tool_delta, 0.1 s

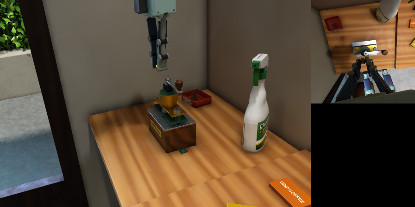R -9 235 752, -1 100 0, 49 0 -87, 19. Base. Camera 466, -3 43 90, 100 7 0

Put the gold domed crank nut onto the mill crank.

R512511501500500472490
